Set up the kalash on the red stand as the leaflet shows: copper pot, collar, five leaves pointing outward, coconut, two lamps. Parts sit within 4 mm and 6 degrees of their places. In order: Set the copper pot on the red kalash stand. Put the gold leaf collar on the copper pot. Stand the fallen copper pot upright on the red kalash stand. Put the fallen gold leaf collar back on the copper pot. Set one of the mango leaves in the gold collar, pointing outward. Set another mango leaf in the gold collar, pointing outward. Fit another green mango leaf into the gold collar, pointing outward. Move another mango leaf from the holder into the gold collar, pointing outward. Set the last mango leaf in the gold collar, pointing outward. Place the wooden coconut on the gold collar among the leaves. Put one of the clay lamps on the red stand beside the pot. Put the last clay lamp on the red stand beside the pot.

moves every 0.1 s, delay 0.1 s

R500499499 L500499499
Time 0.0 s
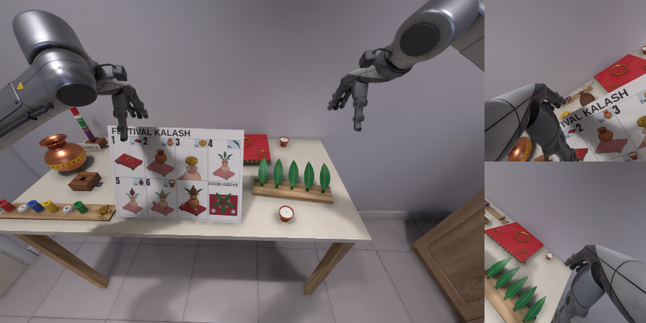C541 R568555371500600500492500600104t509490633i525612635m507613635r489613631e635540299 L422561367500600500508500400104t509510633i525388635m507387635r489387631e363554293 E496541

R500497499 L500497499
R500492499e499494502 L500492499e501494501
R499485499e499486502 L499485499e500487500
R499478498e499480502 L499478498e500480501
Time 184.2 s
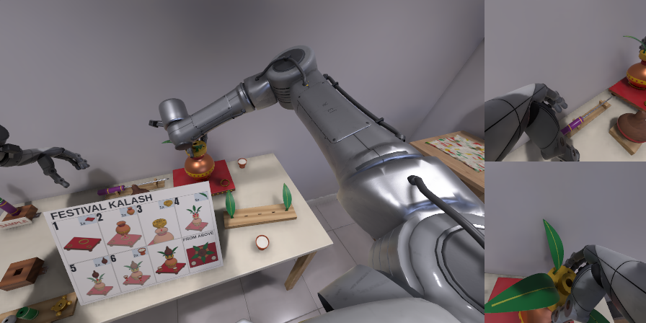C542 R449613403500600501521499598079t511504634i526598636m507600635r489594631e528531358 L351614365539592495507492401079t511497634i525402636m506401635r488401631e359548260 E474542

Rt502548492
Rt502548491
Rt502548491i497472497
Rt502548491
R503499499501503500500t502549492m500484499
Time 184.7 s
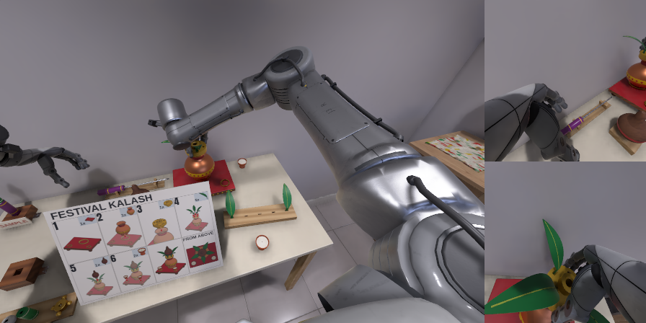C542 R449613403500600501523499597079t511503634i526598636m507600635r489594631e527531358 L351614365539592495507492401079t511497634i525402636m506401635r488401631e359548260 E474542

R504500499501506501500t502549492
Rt502549492i497472498
Rt502549492
Rt502549492
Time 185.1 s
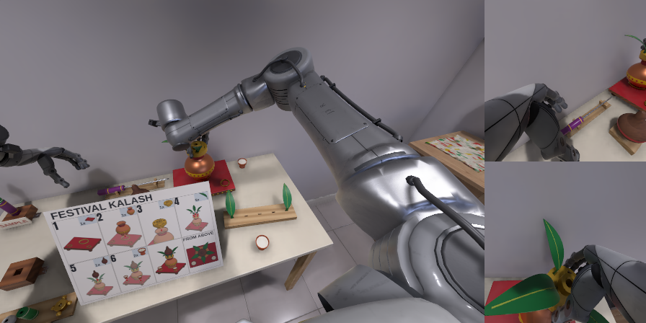C542 R450613403499600502528499596079t511503634i526597636m507600635r489594632e526532358 L351614365539592495507492401079t511497634i525402636m506401635r488401631e359548260 E474542

Rt502549492
Rt502549491
R501499500500500499500t502549491
Rt501538496i497479499m500488499r500495500
R501499499t500513500i499493500m500496500r500498500
R501499499t500499500i500501500m500501500r500501500
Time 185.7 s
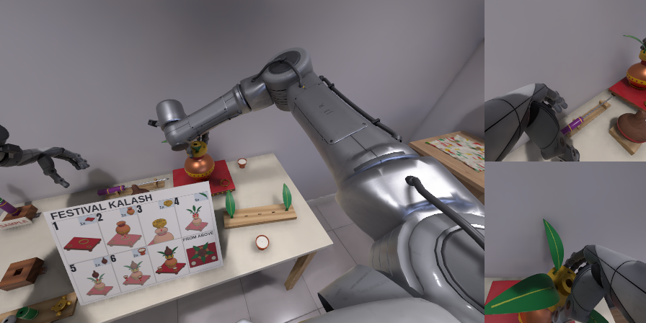C542 R450613403500600501528499596079t511503634i525597636m506600635r489594632e526532358 L351614365539592495507492401079t511497634i525402636m506401635r488401631e359548260 E474542

hold
Ri500501500m500501500r500501500
Rt500501500i500501500m500501500r500501500
Rt500499500i500503500m500503500r500503500
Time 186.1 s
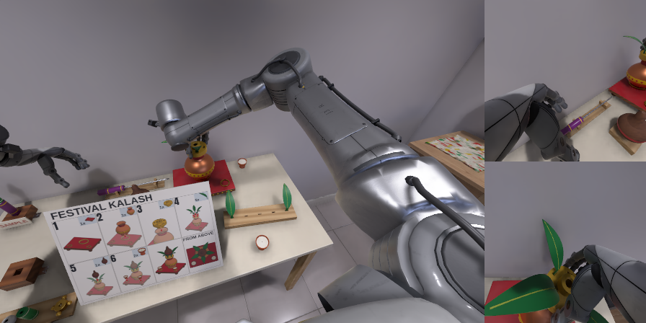C542 R449614403500600502528499596084t510500634i526599636m506601635r489595632e525532358 L351614365539592495507492401079t511497634i525402636m506401635r488401631e359548260 E474542

Rt499494500i500507500m500507500r500509500
Rt498490499i500510500m500509500r500514500
Ri499509499m500508500r500514500
Rm500504500
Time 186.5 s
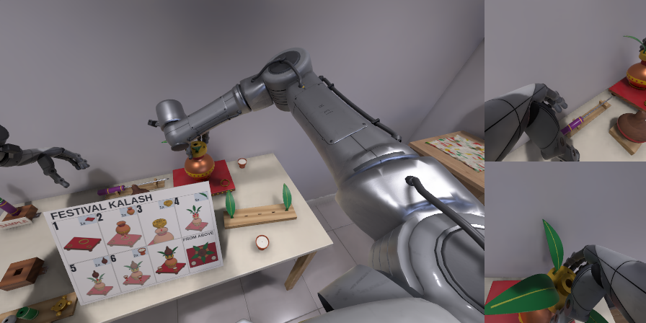C542 R449613403500600502528499596097t509494634i526607636m506608635r489604632e525532358 L351614365539592495507492401079t511497634i525402636m506401635r488401631e359548260 E474542

Rt500499500i499501500
hold
hold
hold
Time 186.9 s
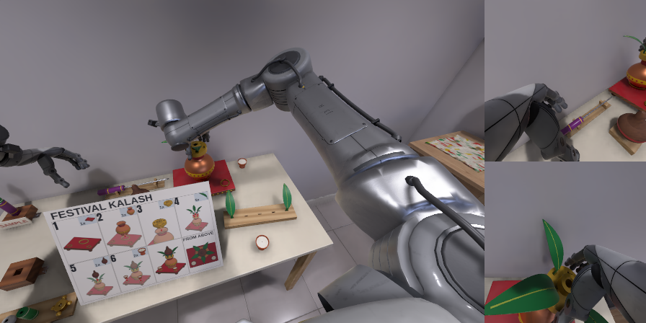C542 R449613403500600502528499596104t509490633i525612635m506612635r489612632e525532358 L351614365539592495507492401079t511497634i525402636m506401635r488401631e359548260 E474542

hold
R501492499
R501484499500498500500
R502477499e501487498
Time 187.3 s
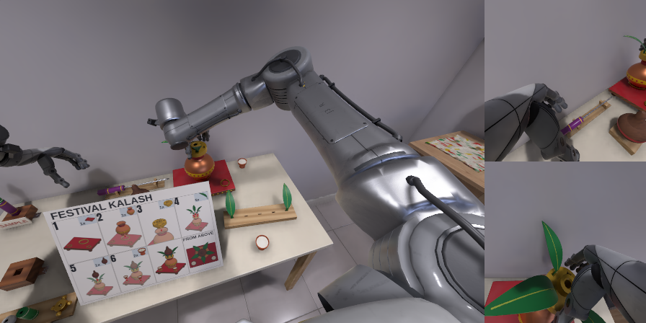C542 R449611403500600502528499596104t509490633i525611635m506612635r489612632e526531358 L351615365539592495507492401079t511497634i525402636m506401635r488401631e359548260 E474542

R502474499500499500500e500484497
R501469499500499500500
R501466500
R500465501500502500500
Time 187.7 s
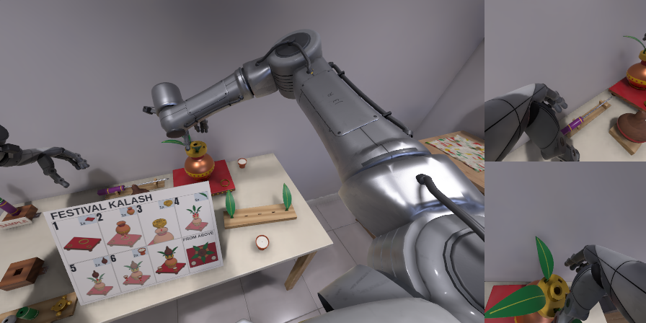C542 R450600403500600502526498597104t509490633i525611635m506612635r489612632e527524357 L351614365539592495507492401079t511497634i525402636m506401635r488401631e359548260 E474542

R499468502501507501500
R495476506503516503500
R491486511505525504500e465503492
R488493513506531504500
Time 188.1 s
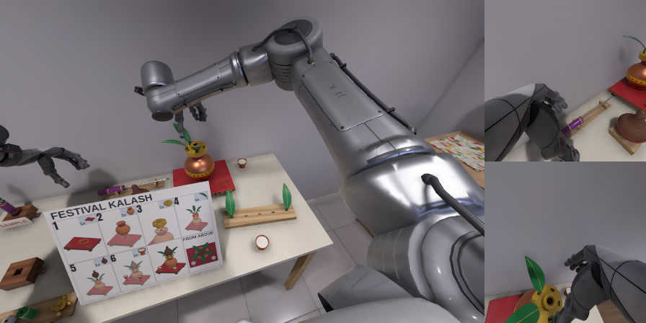C542 R447588405497600505542497591104t509490633i525611635m506612635r489612632e525519355 L351614365539592495507492401079t511497634i525402636m506401635r488401631e358548260 E474542

R487498512506532504500
R491506509506526503500
R495513506505519501500
R499519503503510501500
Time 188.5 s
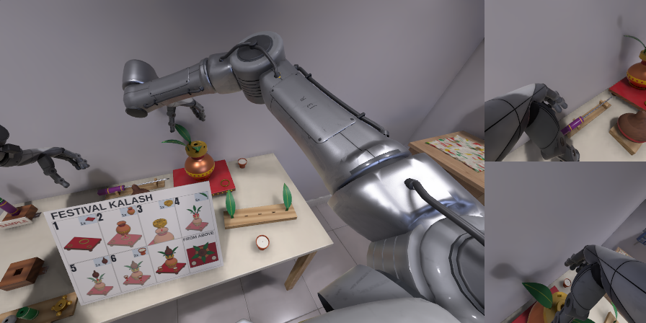C542 R443589411496599514575494566104t509490633i525611635m506612635r489612632e509524350 L351615365539592495507492401079t511497634i525402636m506401635r488401631e359548260 E474542

R502523499
R504519497501500500500
R504511496e497506499
R504504495
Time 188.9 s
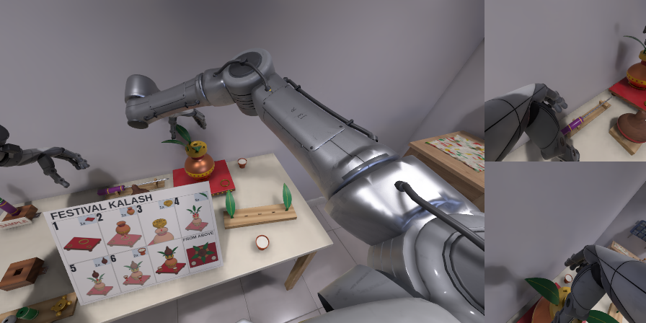C542 R442597411496599516579493561104t509490633i525611635m506612635r489612632e504531350 L351614365539592495507492401079t511497634i525402636m506401635r488401631e359548260 E474542

R504499495
R504499496
R503499498
hold
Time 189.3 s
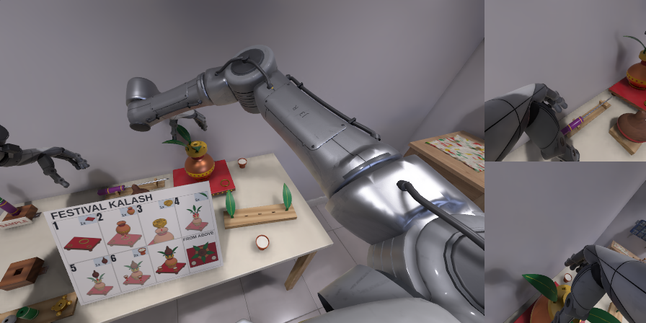C542 R443598409496599516579493561104t509490633i525611635m506612635r489612632e506529350 L351614365539592495507492401079t511497634i525402636m506401635r488401631e359548260 E474542

hold
R502500498
hold
hold
R502499499
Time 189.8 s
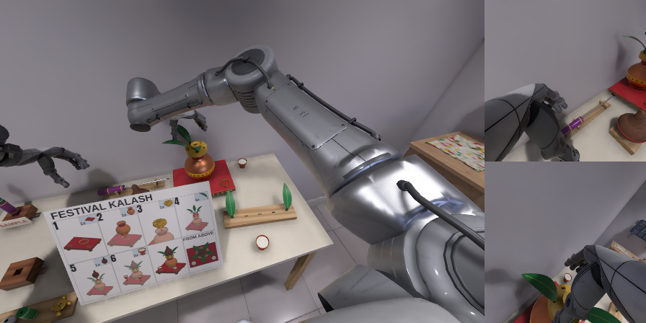C542 R444598409496599516579493561104t509490633i525611635m506612635r489612632e506529350 L351614365539592495507492401079t511497634i525402636m506401635r488401631e359548260 E474542

hold
hold
R501491500500499500500
R501481501
R506473500
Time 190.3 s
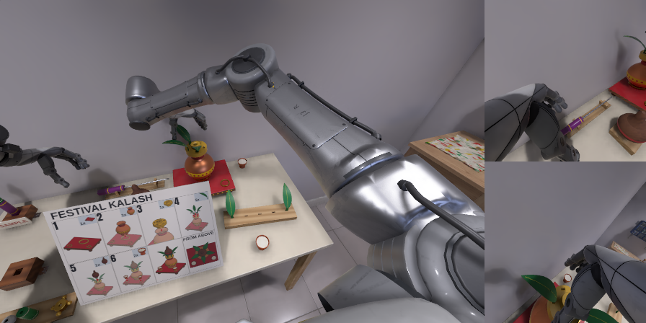C542 R443596409497599516578493562104t509490633i525611635m506612635r489612632e506529350 L351614365539592495507492401079t511497634i525402636m506401635r488401631e359548260 E474542

R514471497498500500500
R531479492495500500500e527481507
R547491488493500499500e541483511
R551498487492500499500e545488510
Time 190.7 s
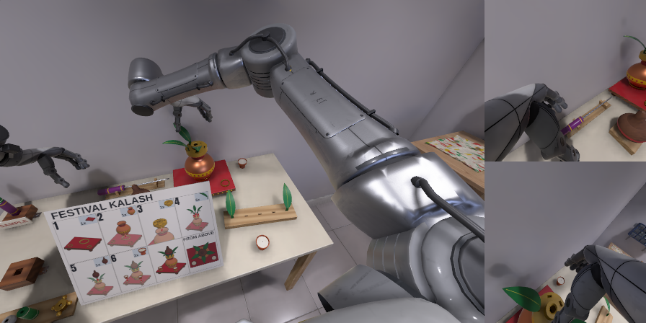C542 R452586407497599512578495562104t509490633i525611635m506612635r489612632e514521352 L351615365539592495507492401079t511497634i525402636m506401635r488401631e359548260 E474542

R547503488492500499500
R541508489493500498500
R534512490494500498500
R521519493
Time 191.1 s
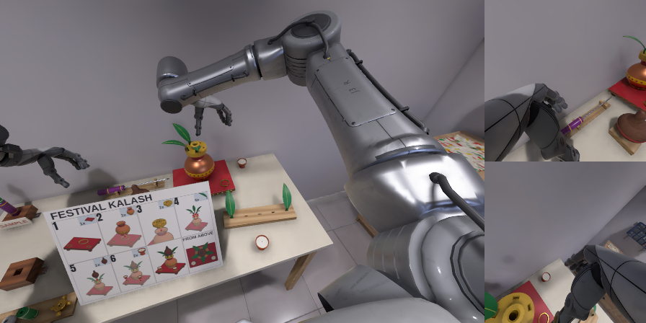C542 R471589402498600502578500563104t509490633i525611635m506612635r489612632e533517356 L351614365539592495507492401079t511497634i525402636m506401635r488401631e359548260 E474542

R510523496498500500500
R502522498
R499517499
R497509498
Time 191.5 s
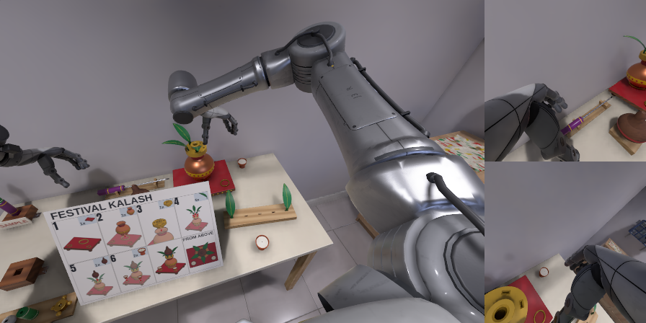C542 R474598401499600500578501563104t509490633i525611635m506612635r489612632e537521357 L351614365539592495507492401079t511497634i525402636m506401635r488401631e359548260 E474542

R496502497
hold
hold
R501499499
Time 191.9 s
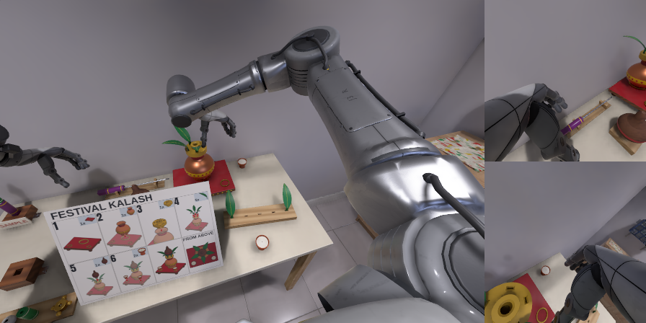C542 R473599400499600500578501563104t509490633i525611635m506612635r489612632e535522358 L351614365539592495507492401079t511497634i525402636m506401635r488401631e359548260 E474542

hold
hold
R500499499500501500500
R498499499
Re491500499
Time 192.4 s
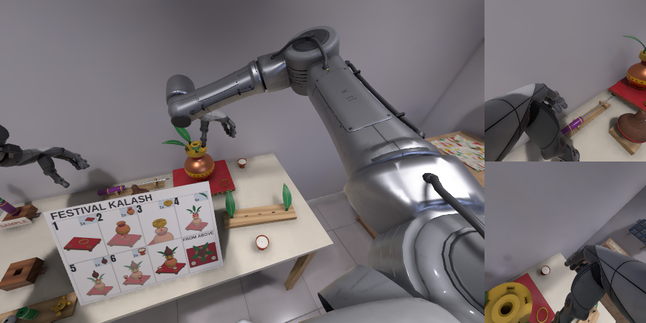C542 R472599400499600500578501562104t509490633i525611635m506612635r489612632e535522358 L351614365539592495507492401079t511497634i525402636m506401635r488401631e359548260 E474542

R500500498499500500500
hold
R502499499500500500500
hold
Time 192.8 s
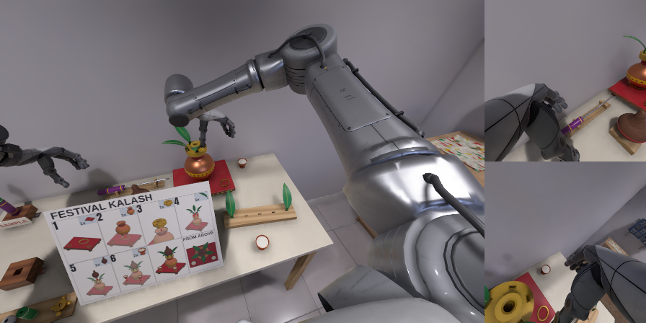C542 R472599400499600499578502562104t509490633i525611635m506612635r489612632e534522357 L351614365539592495507492401079t511497634i525402636m506401635r488401631e359548260 E474542

hold
R504496500
R506491501501500500500
R506481501
R502473499
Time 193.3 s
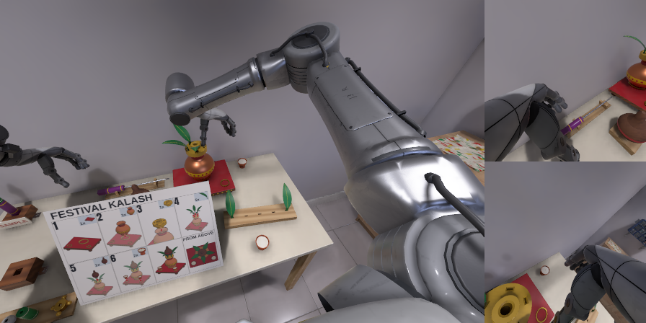C542 R473598400499600499578501562104t509490633i525611635m506612635r489612632e535521357 L351614365539592495507492401079t511497634i525402636m506401635r488401631e359548260 E474542

R489476495500500499500
R476485491
R467492489499500499500
R466499489499500499500e462505493
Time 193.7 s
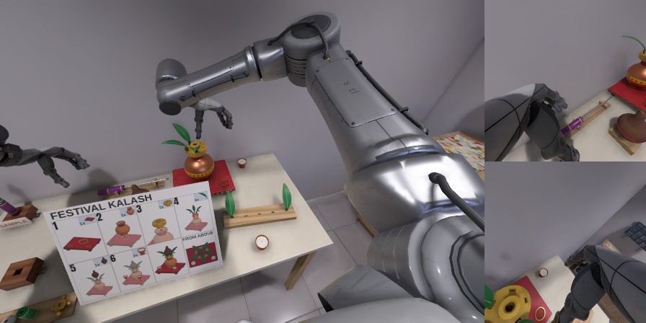C542 R468589399500600500578500562104t509490633i525611635m506612635r489612632e531517356 L350614365539592495507492401079t511497634i525402636m506401635r488401631e358548260 E474542

R476509492
R490517495
R500522498
R503522500
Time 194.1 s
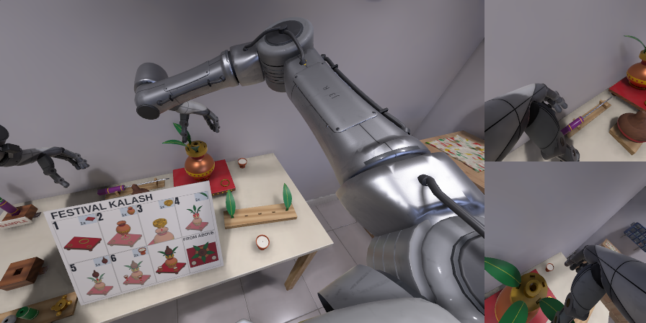C542 R458592395501600499578500562104t509490633i525611635m506612635r489612632e521520354 L351614365539592495507492401079t511497634i525402636m506401635r488401631e359548260 E474542

R504515500
R505507500
R504501500
hold
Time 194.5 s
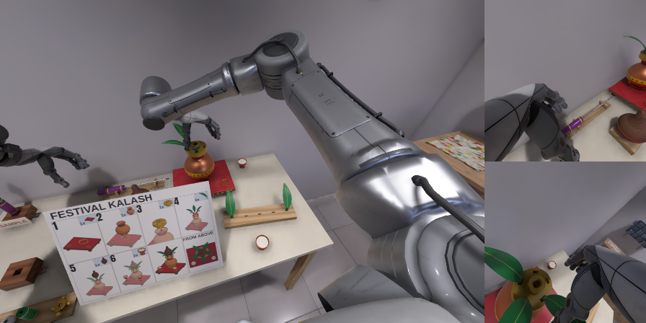C542 R458599396501600499578500562104t509490633i525611635m506612635r489612632e521524355 L351614365539592495507492401079t511497634i525402636m506401635r488401631e359548260 E474542

hold
hold
R503499500
hold
R503499499
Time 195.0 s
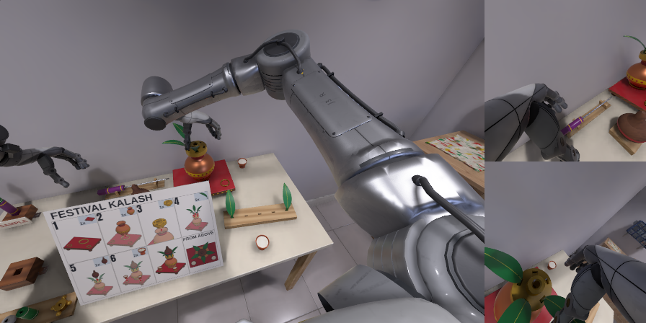C542 R459599396501600499578500562104t509490633i525611635m506612635r489612632e521524355 L351614365539592495507492401079t511497634i525402636m506401635r488401631e359548260 E474542

R503499499
R503499500
hold
R503499500
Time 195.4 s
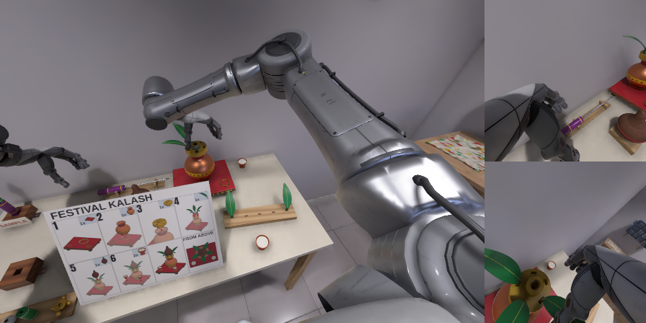C542 R460599396501600499578500562104t509490633i525611635m506612635r489612632e522523355 L351614365539592495507492401079t511497634i525402636m506401635r488401631e359548260 E474542

hold
hold
hold
R499495498
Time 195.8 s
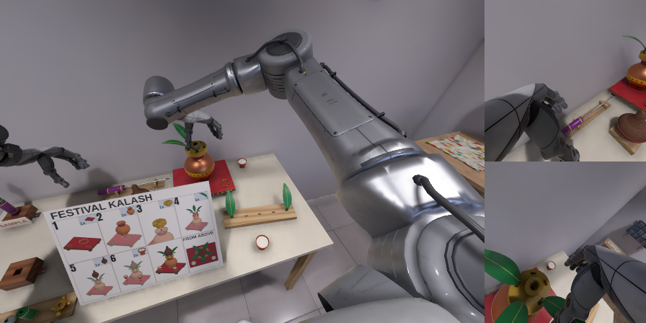C542 R460599396501600499578500562104t509490633i525611635m506612635r489612632e522523355 L351614365539592495507492401079t511497634i525402636m506401635r488401631e359548260 E474542

R497490497
R498480497500500501500
R503472497499499503500t501504501i500499500m500499500r500499500e506485498
R517477492498495511500t501508501i500496500m500495500r500496500e538481503
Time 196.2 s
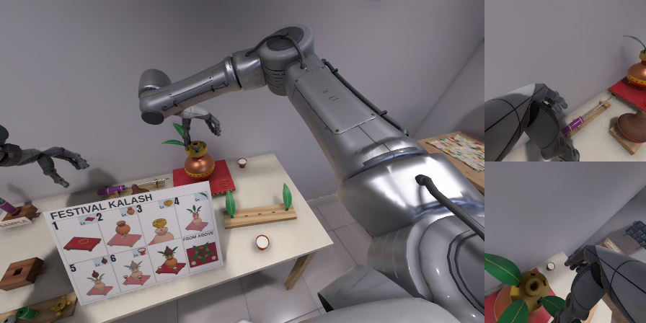C542 R459593395500600499578501562104t509490633i525611635m506612635r489612632e522521355 L351614365539592495507492401079t511497634i525402636m506401635r488401631e359548260 E474542

R532487486496491520500t502511501i500493500m500492500r500492500e571488508
R543500481494489526500t502511500i500491500m500490500r500490500
R545512478492488528500t502510500i500490500m500489500r500489500
R540527475490488528500t502510500i500490500m500489500r500490500
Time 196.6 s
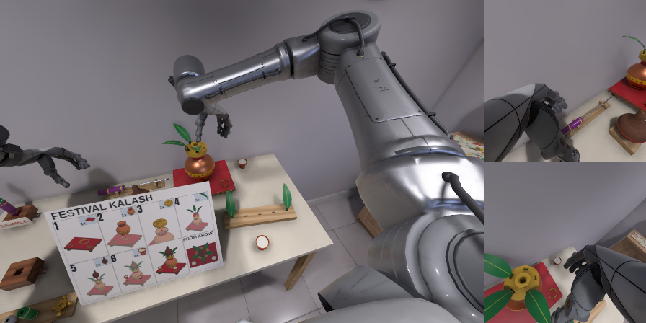C542 R471590389471595491565527571082t511503634i524602635m506602635r489603632e549516357 L351614365539592495507492401079t511497634i525402636m506401635r488401631e359548260 E474542

R533539474490488526500t502510500i500490500m500489500r500490500
R529546474490489524500t502511500i500490500m500489500r500489500
R528548474489489522500t502510500i500489500m500489500r500489500e555531482
R528548474488490521500t501509500i500489500m500489500r500489500e546527481
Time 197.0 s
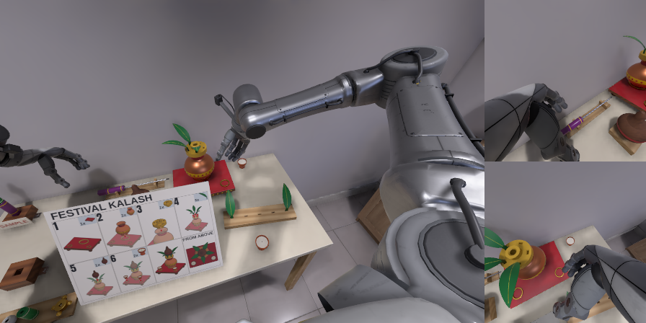C542 R483606377443576471537556574056t513516634i524589636m506588635r489589632e584529352 L350615365539592495507492401079t511497634i525402636m506401635r488401631e358548260 E474542

R527548474487490521500t500501500i500498500m500499500r500494500e536527483
R526548475487490521500t501516497i500491499m500495499r500494500e527525486
R524545478488491519500t500499500i500497500m500497500r500498500
R517537485492495513500t500501500i500496500r500498500
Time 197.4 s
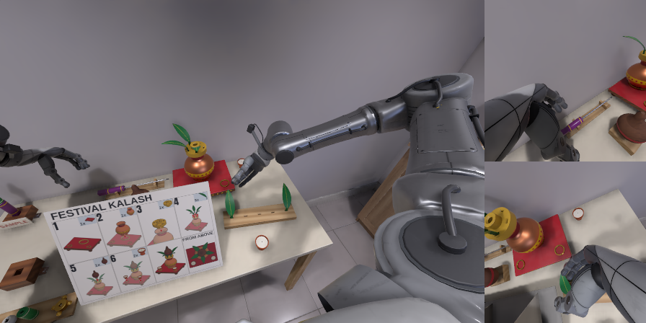C542 R493626366430549449506576565037t515527633i524579635m506581635r489580632e600539345 L350614365539592495507492401079t511497634i525402636m506401635r488401631e358548260 E474542

R509526492496498506500t500511498i500492499m500495499
R504514495498499502500t500499500i500499500m500499500
hold
hold
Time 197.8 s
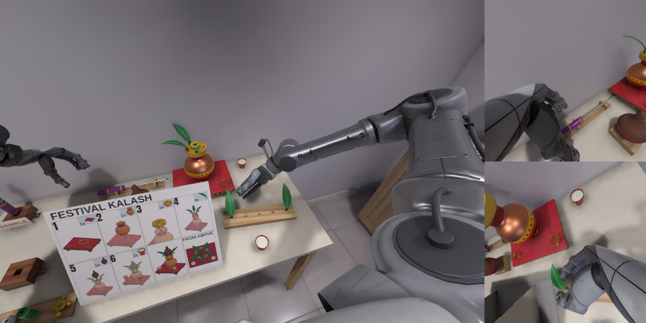C542 R496635363428539443496580560030t515529633i525574635m506577635r489579632e602546343 L350615365539592495507492401079t511497634i525402636m506401635r488401631e358548260 E474542

Ri500502500
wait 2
R499500499
hold
R499499498
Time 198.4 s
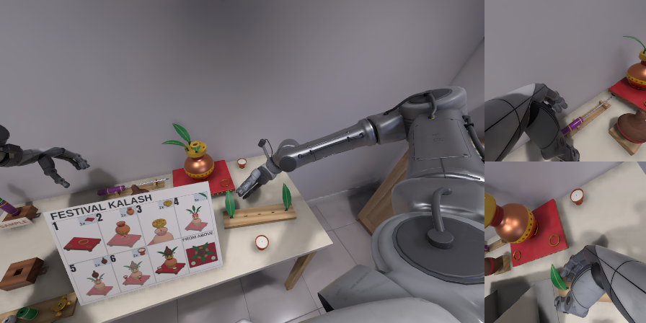C542 R496635363428539443496580560038t514523634i525578635m506577635r489579632e602546344 L350614365539592495507492401079t511497634i525402636m506401635r488401631e358548260 E474542

hold
hold
hold
R500508499
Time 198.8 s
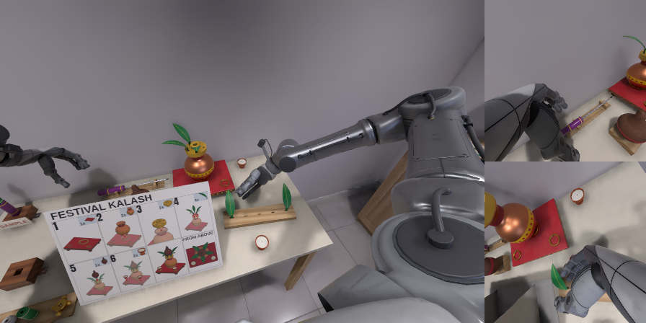C542 R496635363428539443496580560038t514523634i525578635m506577635r489579632e602546344 L350614365539592495507492401079t511497634i525402636m506401635r488401631e358548260 E474542

R500518499
R500525499
R498525499501500500500t500501500i500499500m500498500r500497500
R490517497500500498500t501504500i500496500m500495500r500494500
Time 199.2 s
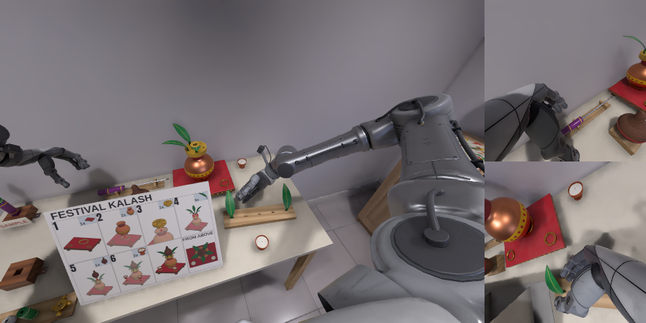C542 R496643363428539443496580560038t514523634i525578635m506577635r489579632e601550345 L350614365539592495507492401079t511497634i525402636m506401635r488401631e358548260 E474542

R482508496498500497500t501506500i500494500m500494500r500493500e480506512
R480503496498500496500t501508501i500492500m500492500r500492500e479505512
R482500497499500497500t501509501i500491500m500494500r500494500e483506509
R490499497499501498500t501509500i500496500m500495500r500494500e490504505
